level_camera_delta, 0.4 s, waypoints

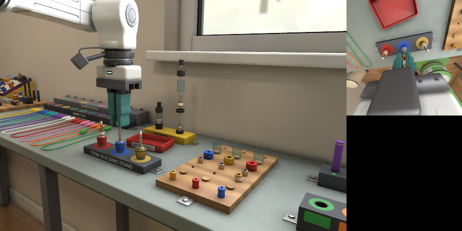R -119 151 596, 0 100 -1, 80 0 -60, 13. Base. Camera 246, 0 23 97, 100 -2 0

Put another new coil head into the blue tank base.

R500502500500500500497 B500500500
